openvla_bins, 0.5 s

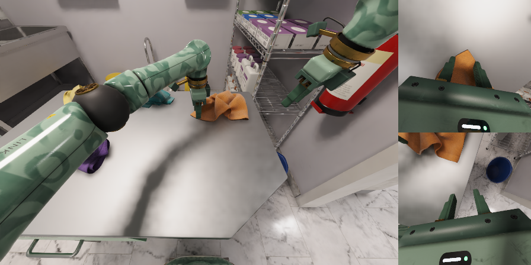R 261 -92 370, -13 47 87, 87 -37 33, 39. L -7 -86 553, 0 67 74, -15 -73 66, 41. Base. Head 0 48. Camera 1209, 0 -67 -74

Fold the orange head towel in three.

128 128 128 128 128 128 90 128 129 128 127 128 128 82 128 128 128 128 128
